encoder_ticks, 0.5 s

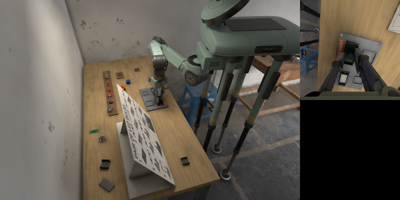R joints 54 101 -60 143 -59 98 -24, 461 91 926, 0 0 -100, 88 47 0, 27. Torso joints 598. Base. Camera 506 960 1657, 1 -76 -65, -100 1 -3
2659,3197,1364,3673,1375,3165,1776,27,598,0,0,2048

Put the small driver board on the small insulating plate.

2623,3232,1348,3543,1360,3193,1525,24,598,0,0,2048
